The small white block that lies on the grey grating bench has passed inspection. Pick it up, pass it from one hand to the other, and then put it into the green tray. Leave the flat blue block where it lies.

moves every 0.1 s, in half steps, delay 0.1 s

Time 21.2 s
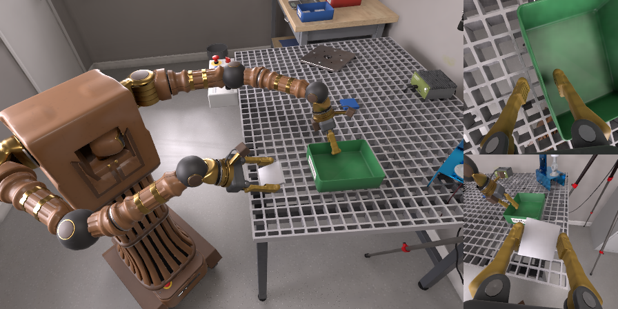C546 R519640365587542526513530406060e400636332 L580677424535590476495476403045e491625476

L492498500500500500460
L492498502500500500460
L492498502500500500460
hold
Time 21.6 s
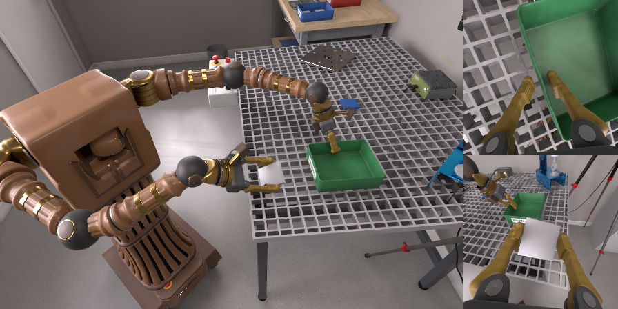C546 R519640365587543526513530406060e400636332 L580677423535590476495476403014e491625475

hold
hold
hold
hold
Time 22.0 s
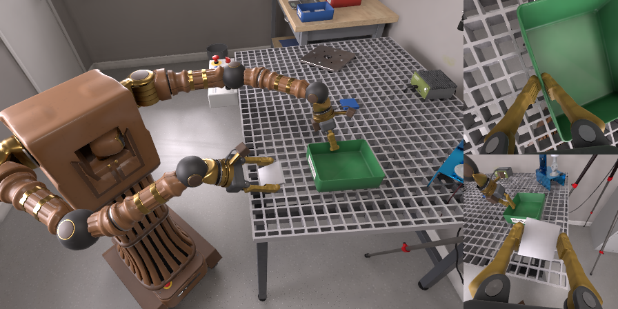C546 R519640365587543525513530406060e400636332 L580677424535590476495476403002e491625475

R490500505498500502500 L484488497
R488504503494500508500 L471478490e503508474
R480508501491500515500 L449466477e500504494
R476512501487500521500 L426460466e498496508
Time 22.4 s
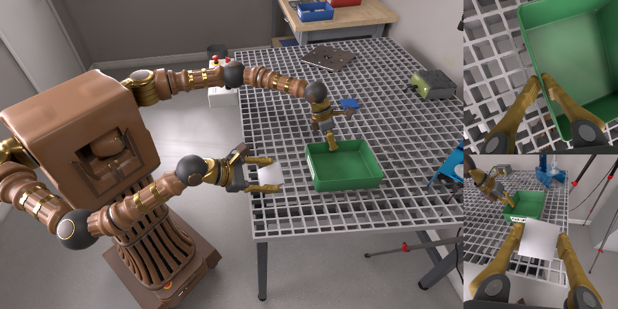C546 R519640364586545525512529405060e400636332 L578675422535590476495476403002e491625477

R470516502483500527500 L405462453e499490510
R468518502480500531500 L389468444e498492506
R466518502480500531500 L380478438
R466518502480500531500 L376484437
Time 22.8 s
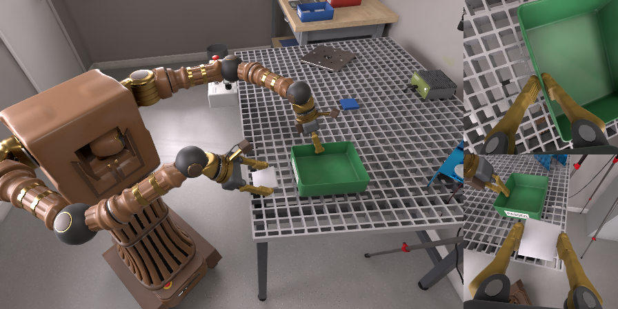C546 R515644364577561519508521403060e401631332 L562670413536590476495476403002e489624485

R464520500480500533500 L374492437
R464520498480500533500 L374498437
R464520500480500531500 L374504437
R466522500482500529500 L374508437e515510451
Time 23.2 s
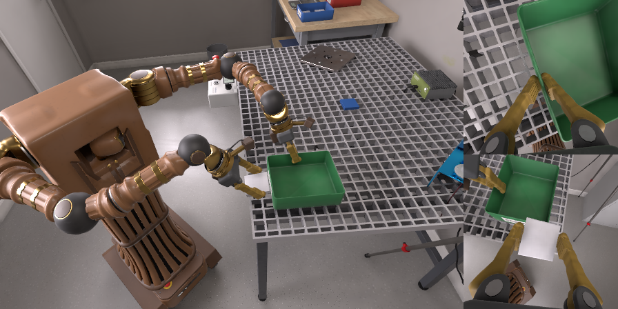C546 R509648364564576511505510401060e403625336 L541669402536590476495476403002e488622487

R472530500483498525500 L378516439
R478538501489500519500 L385526442
R484546503493500510500 L405530451498500500500
R490548503 L428532464
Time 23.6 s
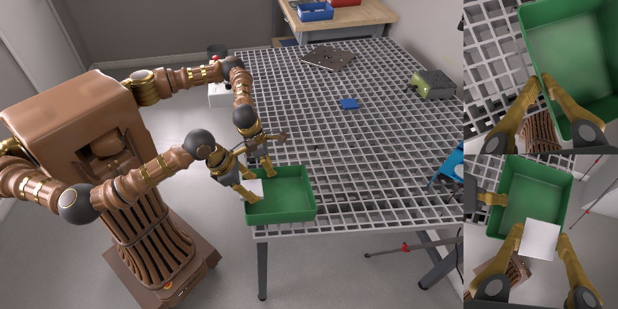C546 R506654363552585504505502400060e405622340 L520672391536590476495476403002e490623483

R492540502 L457526480
R494528502 L477518491
R494514502
hold
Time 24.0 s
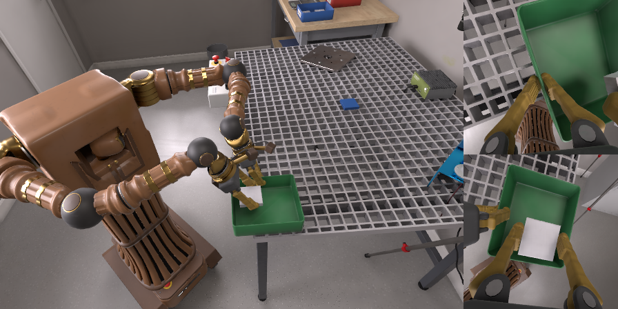C546 R505661363551586503504501400060e405626339 L513677387536590476495476403002e491625478

R494500502 L496498502
hold
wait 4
L496496502
hold
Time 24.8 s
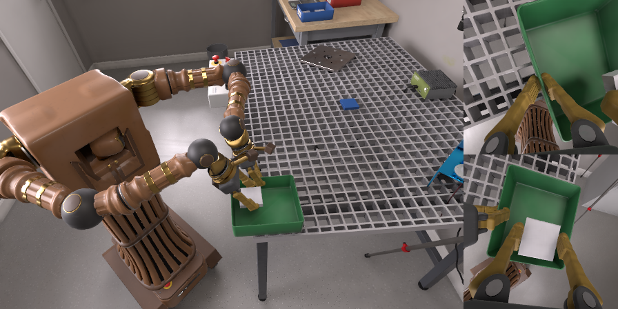C546 R505661363551586503504501400060e405626339 L513677387536590476495476403002e491625478

hold
R494506500
R494520500
R494542500
R494558502
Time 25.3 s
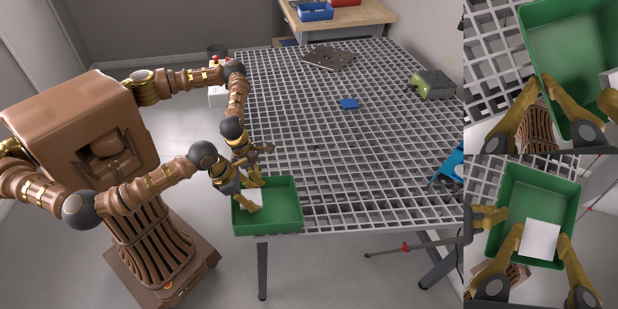C546 R505663363551586503504501400060e404627339 L513677387536590476495476403002e491625478

R494568502
R494570502500498502500
R494560502
R494546502
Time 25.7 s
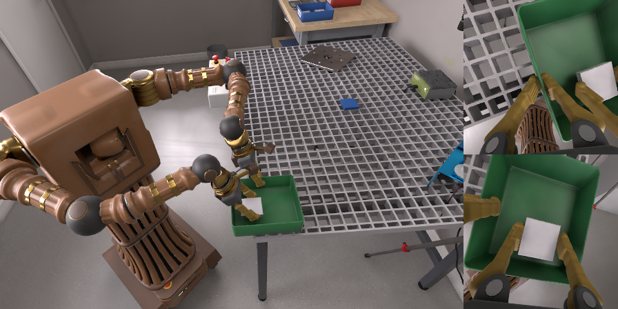C546 R505676363551586503505501400060e404633339 L513677387536590476495476403002e491625478

R492528502
R492516502
hold
R494500502498500500519
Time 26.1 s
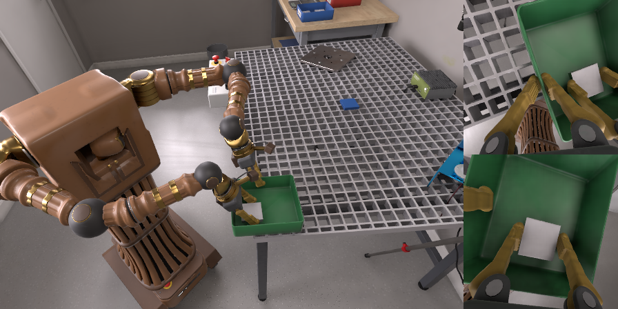C546 R505681363551586504505501400060e404636339 L513677387536590476495476403002e491625478

hold
hold
hold
hold
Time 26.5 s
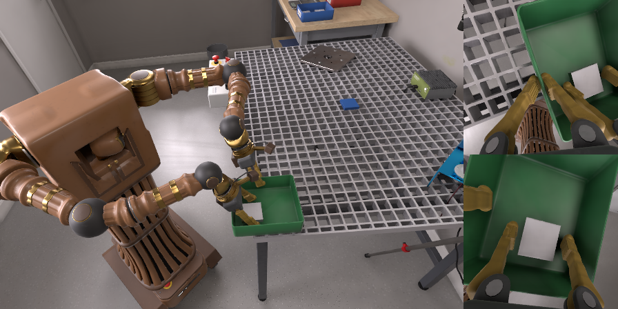C546 R505681363551586503505500400079e404636339 L513677387536590476495476403002e491625478

hold
R490484503
R486466501
R478436501
R466412502e493476484 L498496504
R450394503e488468473 L506488508
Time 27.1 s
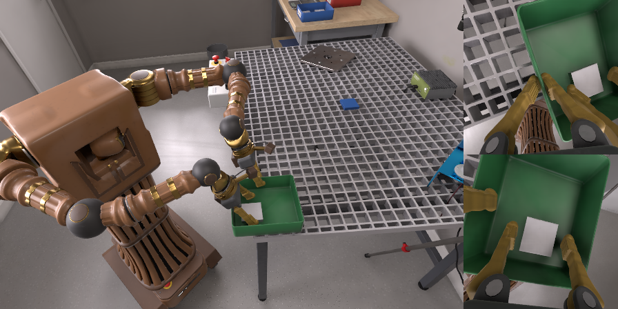C546 R504676363551586503505500400079e403634338 L513677387536590476495476403002e491625478

R436386504 L517480513
R422386506500500500500 L541466526
R412392507500500500521 L566460540
R410400509 L593462553
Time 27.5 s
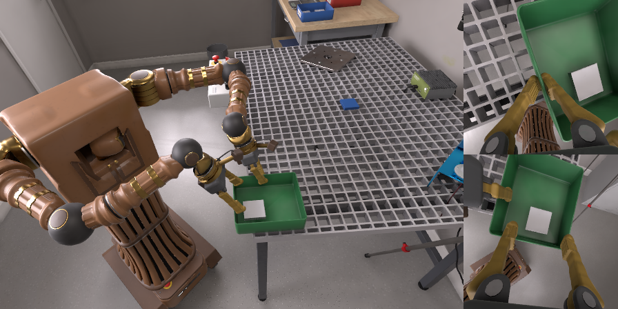C546 R495658363551586503505500400079e399627330 L516674389536590476495476403002e490624480

R416412507 L608468562
R436432506 L616478566e500504502
R456454504 L618484568e503508490
R476474503 L618492568e507510480
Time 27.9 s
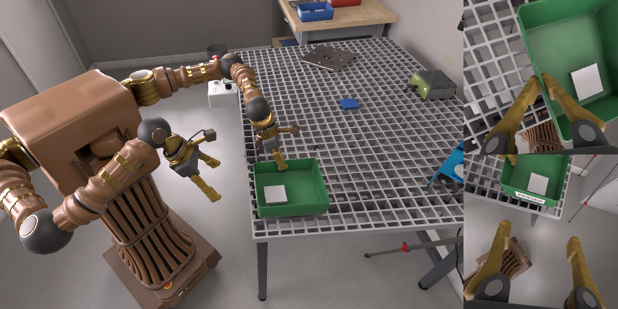C546 R481642364552585503505500400100e394620322 L534669399535590476495476403002e488622486

L618498568
L618504568
L618508568
L612516566
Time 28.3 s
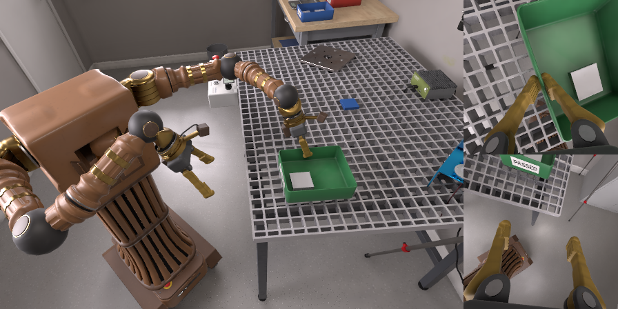C546 R478639364551586503505500400100e393618321 L556669410535590476495476403002e488623487

L602524563
L581530550
L558532537
L529526520
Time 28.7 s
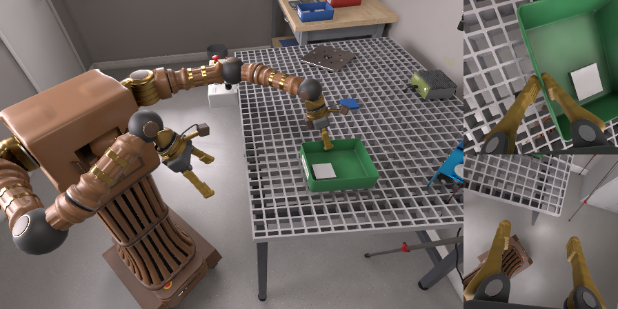C546 R478639364551586503505500400100e393618321 L575673421535590475495476403002e490624480

L509516510
R496498504 L496506504
hold
hold
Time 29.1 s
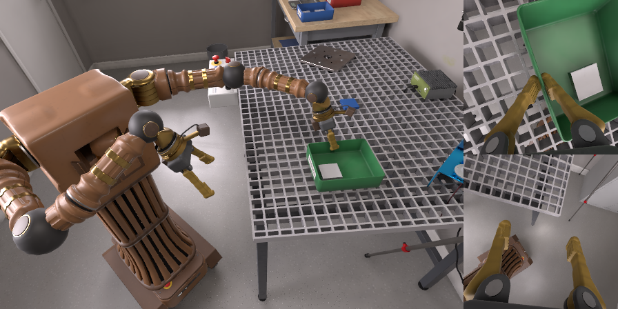C546 R478639364551586503505500400100e393618321 L580677424536590476495476403002e491626476

L492498500
hold
hold
hold
hold
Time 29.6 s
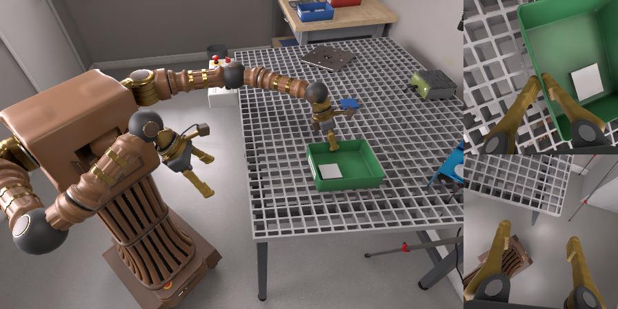C546 R478639364551586503505500400100e393618321 L580677424536590476495476403002e491626476

L492496500
hold
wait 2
R496498504 L492498502500500500534
hold
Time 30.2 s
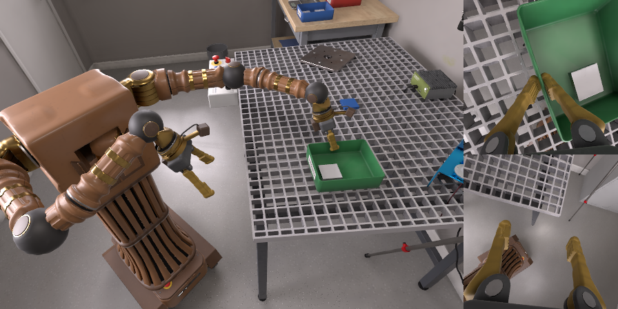C546 R478639364551586503505500400100e393618321 L580677423536590476495476403002e491626476

hold
hold
hold
hold
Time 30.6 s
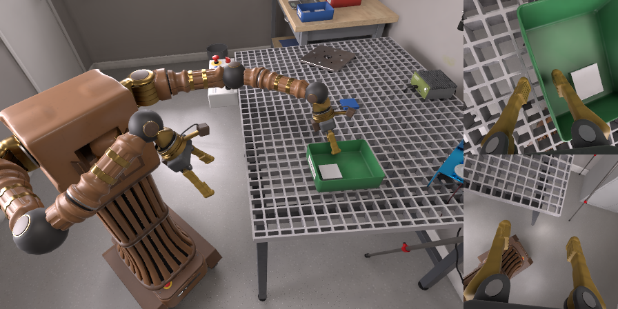C546 R478639364551586503505500400100e393618321 L580677423536590476495476403040e491626476

L492494502
L492484504
L488470505
L482444507
R496498502 L476418509
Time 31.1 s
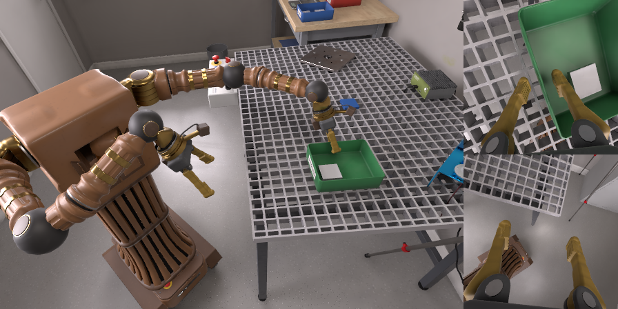C546 R478639364551586503505500400100e393618321 L580675424536590476495476403040e491625476

L468398510
L459392510500500500540
L451396511500500500540
L448406509500500500540e500478494
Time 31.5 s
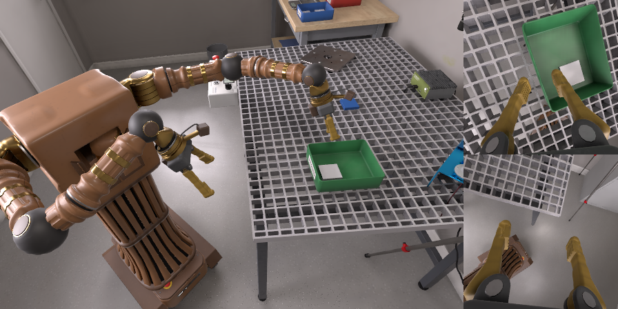C546 R478639364551586503505500400100e393618321 L576659425536590476495476403042e490619481

L458428506500500500540
L470452506500500502523
L482474503
hold
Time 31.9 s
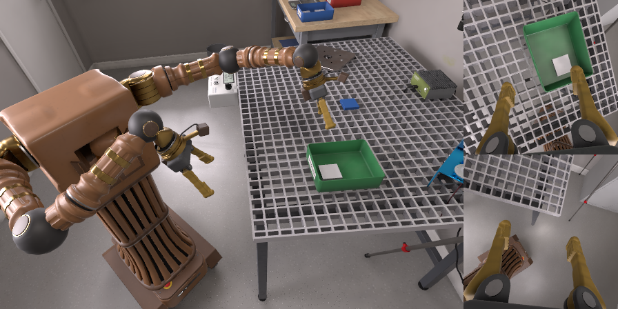C546 R478639364551586503505500400100e393618321 L569646426536590476495476403100e488616486

hold
hold
hold
hold
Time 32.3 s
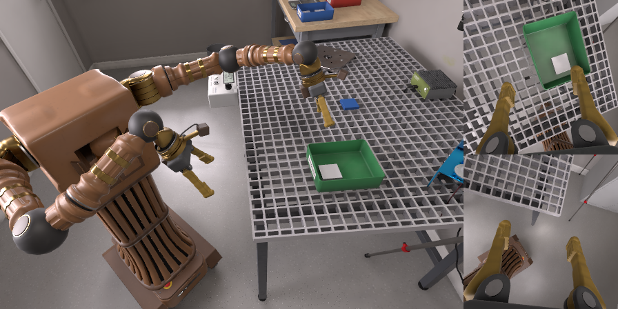C546 R478639364551586503505500400100e393618321 L568644426536590476495476403100e488615486

hold
hold
hold
hold
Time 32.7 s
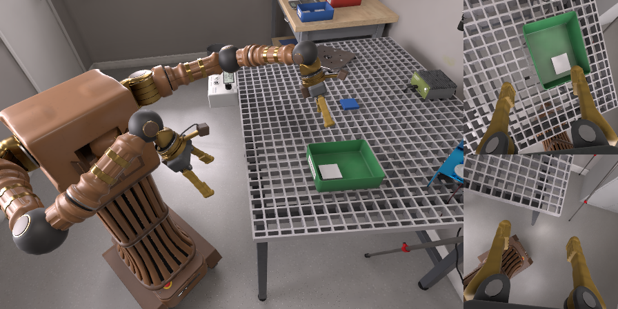C546 R478639364551586503505500400100e393618321 L568644426536590476495476403100e488615486

hold
hold
hold
hold
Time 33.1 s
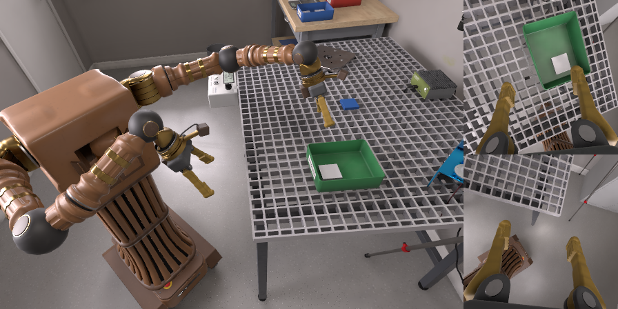C546 R478639364551586503505500400100e393618321 L568644426536590476495476403100e488615486

done
